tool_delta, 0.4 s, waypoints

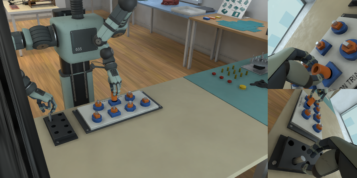R -381 616 907, 0 100 0, 100 0 3, 24, tips 12 21 104, 20 58 105, 6 57 105, -8 34 55. L -94 613 1069, 1 100 0, -49 0 87, 24, tips 14 -22 104, 20 -58 105, 5 -58 105, -8 -36 46. Base. Camera 698, 1 49 87, 100 -1 0

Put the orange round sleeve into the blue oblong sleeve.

R504502520500500499499t500500500i500500500m500499500r500499499 L499500505500499503485t501490498i499505499m500504499r500500501 B500499500
